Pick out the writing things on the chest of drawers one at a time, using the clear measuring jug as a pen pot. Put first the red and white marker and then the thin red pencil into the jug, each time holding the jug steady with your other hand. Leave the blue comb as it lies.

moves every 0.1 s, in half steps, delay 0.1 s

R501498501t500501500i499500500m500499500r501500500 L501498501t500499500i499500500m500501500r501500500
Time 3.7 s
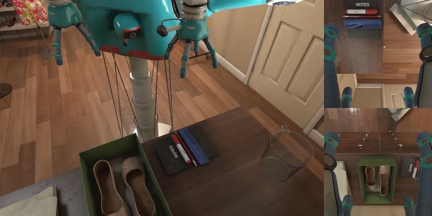C545 R437570387500600499593500463126t500427623i572500623m500572623r428500623e383529434 L520579380499600500407499537126t500573623i573500623m500427623r427500623e587539407

Rt500509500i491500500m500491500r509500500 L510504496500496500500t500491500i491500500m500509500r509500500
Rt500512500i488500500m500488500r512500500 L523512489499492499500t500488500i488500500m500512500r512500500
Rt500511499i489500499m500489499r511500499 L545526477499486499500t500489500i489500500m500511500r511500500
Rt500508499i490500499m500490499r510500499 L566542463499478499500t500492500i489500500m500511500r511500500
Rt500506500i489500500m500489500r511500500 L579550456499474499500t500494500i489500500m500511500r511500500
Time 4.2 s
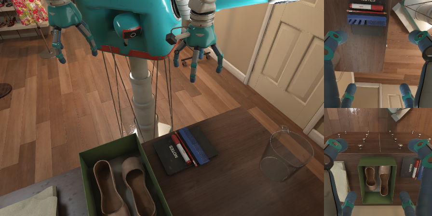C545 R437570387500600499593500463103t500441623i558500623m500558623r442500623e383529434 L529586374500600499404501527104t500559624i559500624m500441624r441500624e591540413

Rt500505500i488500500m500488500r512500500 L582552456497472497500t500495500i489500500m500511500r511500500
Rt500505500i488500500m500488500r512500500 L581552455497472497500t500495500i489500500m500511500r511500500
Rt500506500i488500500m500488500r512500500 L582552453497472497500t500494500i489500500m500511500r511500500
Rt500508500i488500500m500488500r512500500 L582552453496472496500t500492500i489500500m500511500r511500500
Rt500509500i488500500m500488500r512500500 L582552453496472496500t500491500i488500500m500512500r512500500
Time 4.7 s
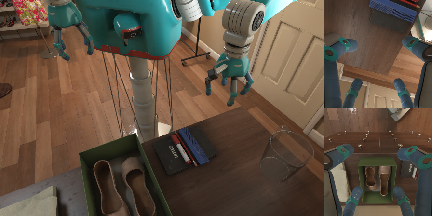C545 R437570387500600499593500463077t500451623i541500623m500541623r459500623e383529434 L552601361503600498400503500078t500550624i542500624m500458624r458500624e595540420

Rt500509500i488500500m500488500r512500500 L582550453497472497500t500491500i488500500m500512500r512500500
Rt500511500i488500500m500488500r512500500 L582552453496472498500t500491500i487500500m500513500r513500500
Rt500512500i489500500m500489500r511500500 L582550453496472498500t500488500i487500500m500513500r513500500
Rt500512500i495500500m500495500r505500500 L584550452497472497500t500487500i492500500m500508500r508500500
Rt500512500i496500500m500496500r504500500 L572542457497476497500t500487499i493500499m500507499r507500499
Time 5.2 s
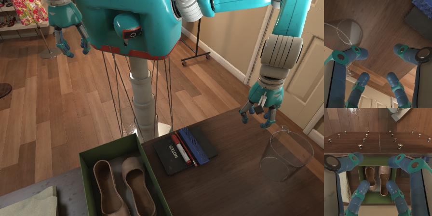C545 R437570387500600499593500463044t500468623i525500623m500525623r475500623e383529434 L574615348506600497403505474044t500533624i525500624m500475624r475500624e594545417

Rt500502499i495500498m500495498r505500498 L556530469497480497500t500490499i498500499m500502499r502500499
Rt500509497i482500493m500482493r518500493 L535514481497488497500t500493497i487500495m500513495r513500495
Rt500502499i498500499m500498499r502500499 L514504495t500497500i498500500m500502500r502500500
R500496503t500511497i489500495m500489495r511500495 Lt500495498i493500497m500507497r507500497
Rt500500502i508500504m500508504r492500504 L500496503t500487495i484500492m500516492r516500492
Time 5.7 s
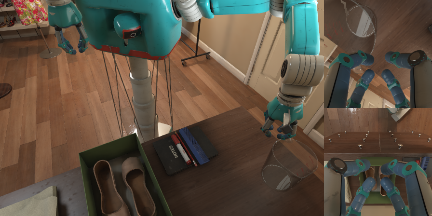C545 R437570387500600499593500463026t500476621i516500620m500516620r484500620e383529434 L582620343508600496406506465026t500522622i517500622m500483622r483500622e594548414

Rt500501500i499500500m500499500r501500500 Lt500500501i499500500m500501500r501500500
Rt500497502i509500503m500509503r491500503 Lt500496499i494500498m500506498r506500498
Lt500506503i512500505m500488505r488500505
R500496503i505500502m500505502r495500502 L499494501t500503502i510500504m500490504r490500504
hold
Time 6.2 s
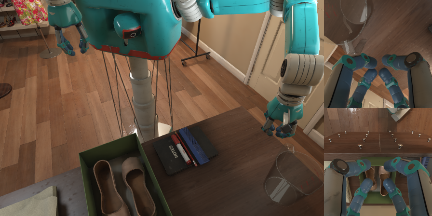C545 R437570387500600499593500463031t500477623i521500622m500521622r479500622e383529434 L582620343508600496406506465018t500518621i514500620m500486621r486500620e594548414

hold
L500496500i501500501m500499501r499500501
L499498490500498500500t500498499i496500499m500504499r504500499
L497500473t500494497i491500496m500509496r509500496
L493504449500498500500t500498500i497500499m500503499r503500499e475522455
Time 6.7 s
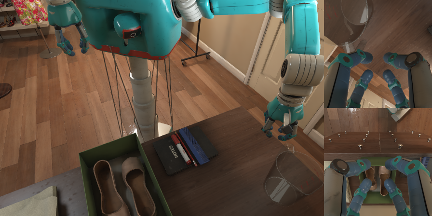C545 R437570387500600499593500463032t500477623i523500623m500523623r477500623e383529434 L582619342508600496407506464024t500519622i518500623m500482623r482500623e593548413

L490506430500498500500t500501501i502500501m500498501r497500501
L488510426500496500500
R500496503 L489518436
L496530463i502500501m500498501r499500501
L500540489
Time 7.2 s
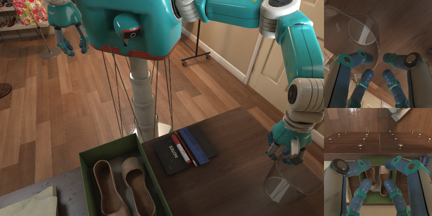C545 R437570387500600499593500463032t500477623i522500623m500522623r478500623e383529434 L579623324508600497408506462023t500519623i518500623m500482623r481500623e583557399

L501540501
L500534503
L500524503
L500514503
hold
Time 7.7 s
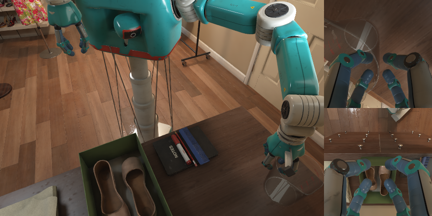C545 R437569387500600499593500463032t500477623i522500623m500522623r478500623e383529434 L579633324508600497408506462024t500519623i519500623m500481623r481500623e581562396

L501500501
L501498501
R501498501
Lt500497501i496500500m500505500r505500500
Lt500496501i495500500
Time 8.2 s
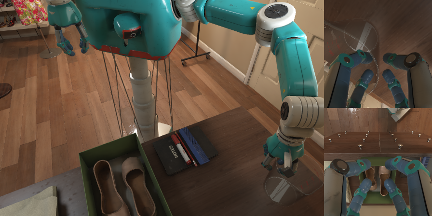C545 R437570387500600499593500463032t500477623i522500623m500522623r478500623e383529434 L579633324508600497408506462024t500519623i519500623m500481623r481500623e581562396

Lt500495500i494500500m500506500r506500500
Lt500494500i494500500m500506500r506500500
Lt500494500i494500500m500506500r506500500
Lt500494500i494500500m500506500r506500500
Lt500494499i494500499m500506499r506500499
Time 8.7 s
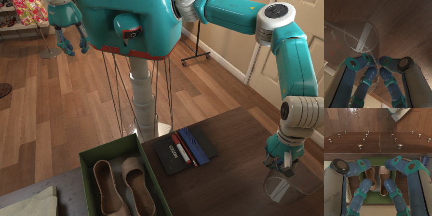C545 R437570387500600499593500463032t500477623i522500623m500522623r478500623e383529434 L579633324508600497408506462008t500511624i511500624m500489624r489500624e581562396

Lt500498499i498500499m500503499r503500499
Lt500490494i485500491m500516491r515500491
Lt500481487i473500480m500528479r527500480
R500498503 L500496503t500476481i466500470m500534469r534500470
R500506506500502494500 L497488503t500477482i468500472m500533471r532500471
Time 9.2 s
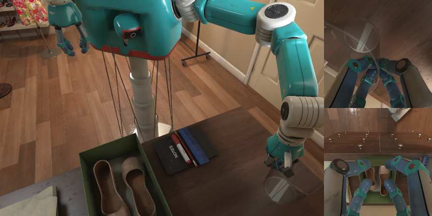C545 R437570387500600499593500463032t500477623i522500623m500522623r478500623e383529434 L579633324508600497408506462001t500507623i508500623m500492623r493500623e581562396

R500516508500506489500 L494476505497500497500t500478483i469500473m500532472r532500472
R498526513501508483500 L488460508497500494500
R497532517501510477500 L487450512496500493500
R498540518499512473500 L478448518496500493500
R498548521500514467500 L468454524497500494500
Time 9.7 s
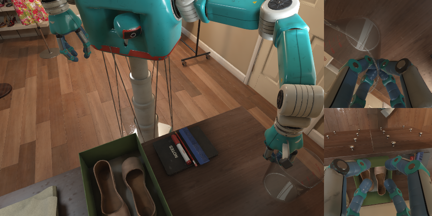C545 R437578390517599499588485455032t500477623i522500623m500522623r478500623e372536434 L576624326512599495408509462001t500507622i507500622m500493623r493500623e584556399

R498550521501514466500 L449468534499502496500
R498550521501514466500e436552519 L433480546
R499552523500514467500 L420488553499502499500
R498552524500514467500 L415494558500504500500
R498552524501514466500 L410498562
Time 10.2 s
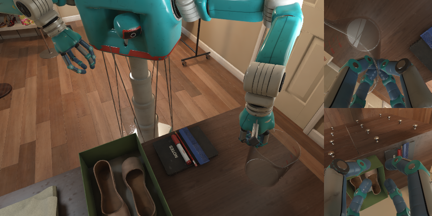C545 R437591395543590496575462446032t500477623i522500623m500522623r478500623e357548438 L560620337514599493407511464001t500507622i507500622m500493623r493500623e586552403

R498552521501514466500 L412498561500502500500
R498552521501516466500 L412498561500502500500
R499552523501516466500 L412498561500504500500e482498481
R499552523500514467500 L412498561
R499552523498514466500 L410498559500504500500
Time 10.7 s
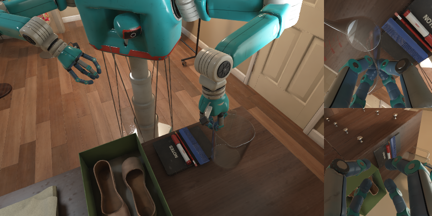C545 R437607400570570488549441436032t500477623i522500623m500522623r478500623e342571450 L533620354514599493406511467001t500507622i507500622m500493623r493500623e584552400

R499552523500514465500 L410498559
R499554523501514466500 L410498559500502500500
R499552523500514467500e485574555 L412498561501502499500
R499554523500514467500 L412498561501504499500
R499554523501514466500 L412498561500504500500
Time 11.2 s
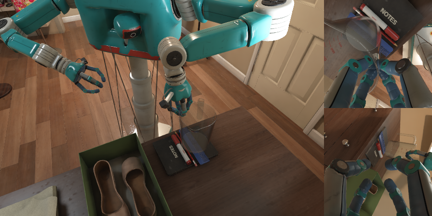C545 R438620405585548478522430432032t500477623i522500623m500522623r478500623e337588462 L511621369514599493406511469001t500507622i507500622m500493623r493500623e575555391

R501554521501516466500 L412498561
R501554521500516467500 L412498558500502500500
R504552521501514469500 L410498559500504500500e407514459
R515542510501512475500 L410498559500504500500
R533530500501508483500 L412498558499504499500
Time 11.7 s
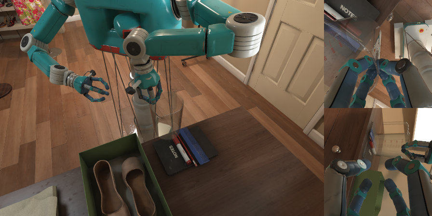C545 R438634410592521467491429430032t500477623i522500623m500522623r478500623e342614481 L487621384513599493405511472001t500507622i507500622m500493623r493500623e554561379

R540522493499506490500 L412500549t500479484m500532471r532500471
R537516490499504493500 L411500539500502500500
R533510491 L407504518500502500500
R530504491 L405508495500504500500
R519500494 L406512476
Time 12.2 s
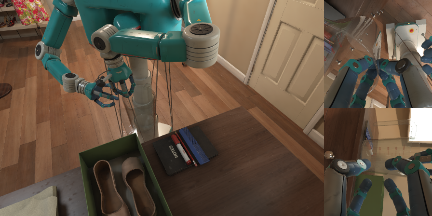C545 R447639407592514464483430431032t500477623i522500623m500522623r478500623e352625484 L462622394514599492404512474001t500507622i507500622m500493623r493500623e526565375

L411512466
L429508471499502501500
L451504480
L479500489
hold
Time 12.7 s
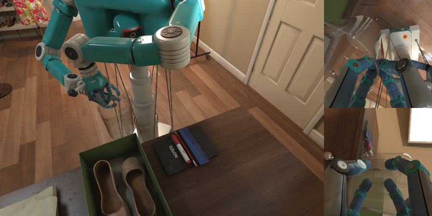C545 R449640407592514464483430431032t500477623i522500623m500522623r478500623e354625482 L443625387514599492404511476001t500507622i507500622m500493623r493500623e508567377

L501496501
hold
hold
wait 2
L503498503
hold
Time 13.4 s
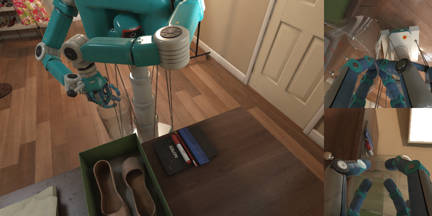C545 R449640407592514464483430431032t500477623i522500623m500522623r478500623e354625482 L443625386513599492404511476001t500507622i507500622m500493623r493500623e507567377

hold
hold
R507498499e503500492
R517498495497500500500e509502486
R530500488496500498500e523508481
R540502484494500500500
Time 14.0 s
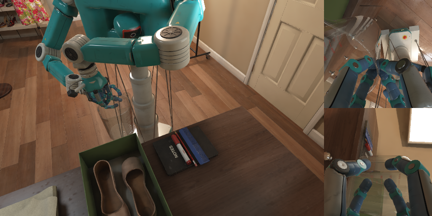C545 R451640406592514463483429432032t500477623i522500623m500522623r478500623e354625480 L443626387513599492404511476001t500507622i507500622m500493623r493500623e508567377

R542500483494500500500 L501496501t500480485i469500474m499532471r533500470
R540500484
R532500487497500500500
R524500491
R517500495
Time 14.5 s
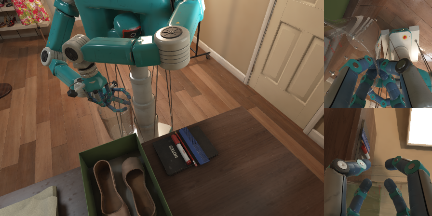C545 R461641401592512463483427434032t500477623i522500623m500522623r478500623e363628475 L443626386513599492404511476001t500507622i507500622m500493623r493500623e508567377

R511498498
R506498500
hold
hold
Rt500504500i496500500m500496500r504500500
Ri495500500m500495500r505500500
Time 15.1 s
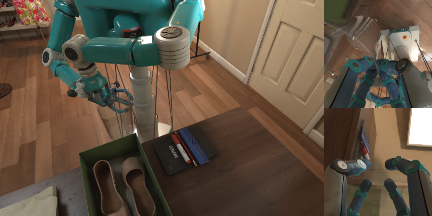C545 R463641400592512463483427434032t500477623i522500623m500522623r478500623e365628473 L443626386513599492404511476001t500507622i507500622m500493623r493500623e508567377

Rt500505500i495500500m500495500r505500500
Rt500505500i495500500m500495500r505500500
Rt500504500i495500500m500495500r505500500
Rt500504500i494500500m500494500r506500500
Rt500504501i494500500m500494500r506500500 Lm499533470
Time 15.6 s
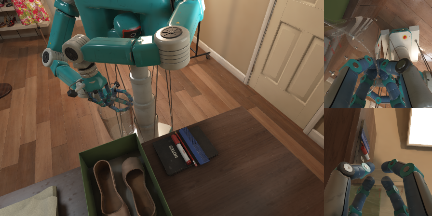C545 R463641400592512463483427434018t500484623i516500624m500516624r484500624e365628473 L443626386513599492404511476001t500507622i507500622m500493623r493500623e508567377

Rt500504500i499500499m500499499r501500499
Rt500501499i496500498m500496498r504500498
Rt500510494i483500490m500482490r518500490
Rt500518488i471500480m500470480r530500480
Rt500523484i465500472m500465472r536500472
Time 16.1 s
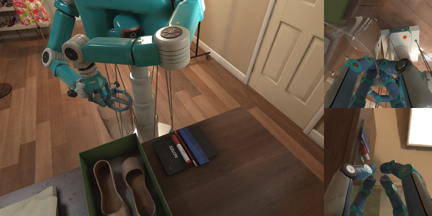C545 R463641400592512463483427434010t500489622i512500623m500512623r488500623e365628473 L443626386513599492404511476001t500507622i507500622m500493623r493500623e508567377

Rt500520486i468500476m500469476r531500476
Rt500516490i473500482m500473482r527500482
Rt500518488i470500478m500471478r530500478
Rt500520486i468500475m500468475r532500475
Rt500515491i474500483m500474483r526500483
Rt500517489i472500480m500472480r528500480 Lt500484490i476500482m499527479r527500479
Rt500516490i473500482m500473482r527500482 Lt500494497i491500495m500510494r510500494
Rt500515491i475500483m500475483r526500483 Lt500501500i501500500m500499500r499500500
Lt500502500i502500500m500498500r498500500
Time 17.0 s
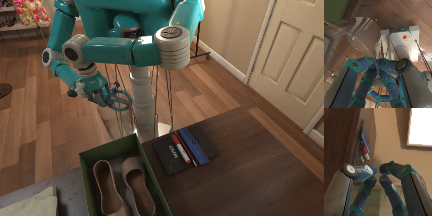C545 R463641400592512463483427434010t500489622i512500623m500512623r488500623e365628473 L443626386513599492404511476002t500508623i508500623m500492623r492500623e508567377

Rt500516490i473500482m500473482r527500482 Lt500503499i503500499m500497499r497500499
Rt500519488i470500479m500470478r530500479 Lt500503499i503500499m500497499r496500499
Rt500521486i468500475m500468475r532500475 Lt500513500i513500500m500487500r486500500
Rt500522485i467500474m500466473r533500474 Lt500517500i516500500m500482499r484500500
Lt500512501i512500501m500485500r488500501
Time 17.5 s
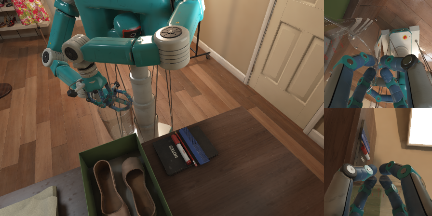C545 R463641400592512463483427434010t500489622i512500623m500512623r488500623e365628473 L443625386513599492404511476020t500517622i517500622m500483623r483500622e507567377

Rr533500473 Lm500493501
Lm500499501
L501486501
L501470501
L503448500
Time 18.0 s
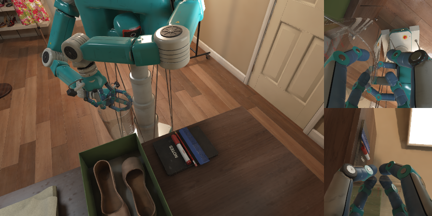C545 R463641400592512463483427434010t500489622i512500623m500512623r488500623e365628473 L443623386513599492404511476039t500526623i525500623m500474623r475500623e508566377

L513434499497496500500
L543446490489486502500
L576468478479474506500
L599484471473466506500
L603490469472464505500
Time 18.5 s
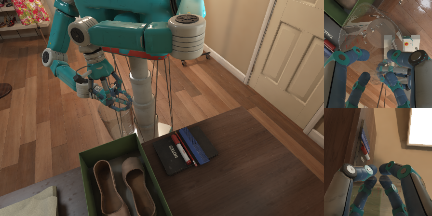C545 R463641400592512463483427434010t500489622i512500623m500512623r488500623e365628473 L455612383512598483407505462038t500526623i525500623m500474623r475500623e516559375

L599496471472466505500
L597504472473466506500
L593518473474466505500
L586532475474468505500
L580550477474468505500
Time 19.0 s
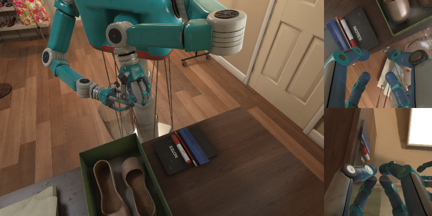C545 R463641400592512463483427434010t500489622i512500623m500512623r488500623e365628473 L481614374516592463424487436038t500526623i525500623m500474623r475500623e541557376

L576564478474470505500
L573572478476470503500
L570576478477470505500
L567576481477472505500e538544517
L564572481477472505500e529542517
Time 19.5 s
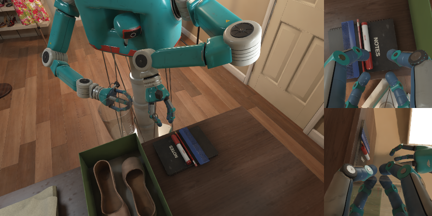C545 R463641400592512463483427434010t500489622i512500623m500512623r488500623e365628473 L501633367525583449446468422038t500526623i525500623m500474623r475500623e555567380

L551556485481478504500e521534513
L536536491487486501500
L517516498493494501500
L506504500
hold
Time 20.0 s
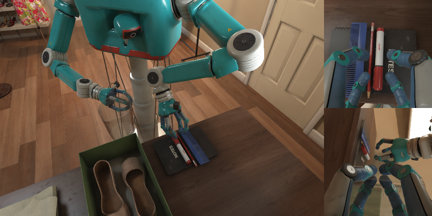C545 R463641400592512463483427434010t500489622i512500623m500512623r488500623e365628473 L511644364530576443458457420038t500526623i525500623m500474623r475500623e561575383

hold
L497510508500498500500
L494524514500496500500
L491536517500496500500
L491542517500496500500
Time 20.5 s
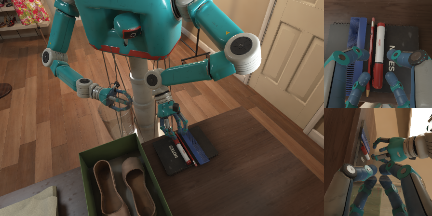C545 R463641400592512463483427434010t500489622i512500623m500512623r488500623e365628473 L510648365531576444460457419038t500526623i525500623m500474623r475500623e559577383

L493538510
L493528501
L490518498
L490512498
L493508498
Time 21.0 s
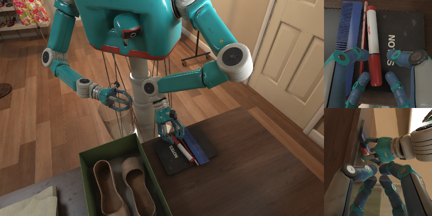C545 R463641400592512463483427434010t500489622i512500623m500512623r488500623e365628473 L508657366532576444461457419038t500526623i525500623m500474623r475500623e555585383

L499506499
L500502500
Lr498500501
Lr497500501
hold
Lt500496500i496500500m500504500r502500501
Lt500488500i489500500m500511500r509500501
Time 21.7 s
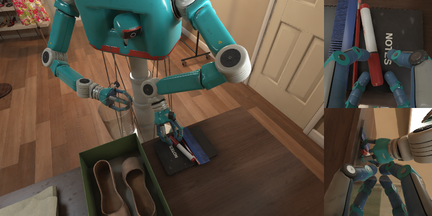C545 R463641401592512463483427434010t500489622i512500623m500512623r488500623e365628473 L507658366532577444461457419038t500526623i525500623m500475623r477500622e554586383

Lt500493498i490500497m500509497r508500498
Lt500486493i478500489m500521489r521500489
L501498501t500481487i472500480m500531479r530500479
Lt500482489i475500482m500532478r531500478
Lt500491494i480500485
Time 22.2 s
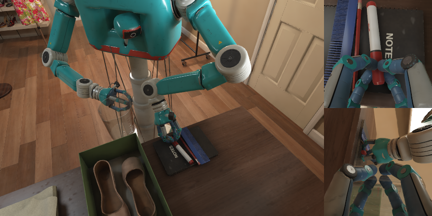C545 R463641401592512463483427434010t500489622i512500623m500512623r488500623e365628473 L507658366532576444461457419009t500505615i508500617m500482622r482500622e554586383

Lt500496497i482500487
Li483500488
L501492501i483500489
L501484501
L500468500i482500488
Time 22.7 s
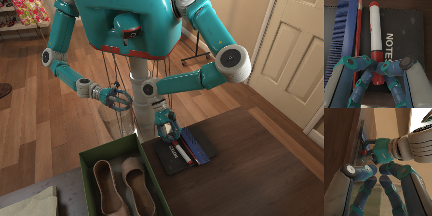C545 R463641400592512463483427434010t500489622i512500623m500512623r488500623e365628473 L507658366532576444461457419008t500504614i507500616m500482622r482500622e554586383

L500450500
L500432503e507458493
L500422503e509450492
L500434500
L501456501
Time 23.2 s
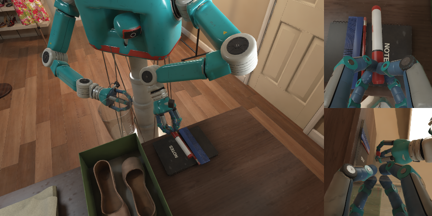C545 R463641401592512463483427434010t500489622i512500623m500512623r488500623e365628473 L507642366532577444461457419008t500504614i507500616m500482622r483500622e556577381

Ri468501475m501466472r533501474 L500476500
L501490501
hold
hold
L490482504506500503500
L479462506512500507500
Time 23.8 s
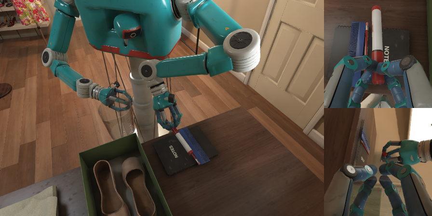C545 R463641400592512463483427434010t500489622i512500623m500512623r488500623e364628473 L507638366532577444461457419008t500504614i507500616m500482622r483500622e557574381

L463434510521500513500
L450416514528498518500
L443406515532498519500
L443404515535498520500
L443404515535498520500e485448495
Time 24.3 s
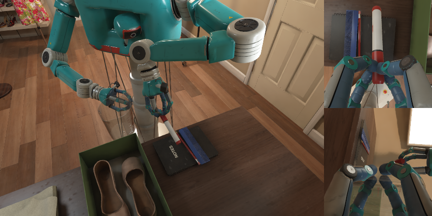C545 R463641400592512463483427434010t500489622i512500623m500512623r488500623e364628473 L496621369522590462466470411008t500504614i507500616m500482622r483500622e556564380

L443406515533498521500e482456495
L439412516535498522500
L433422519537498522500
L424434522539500524500
L414446523543498525500
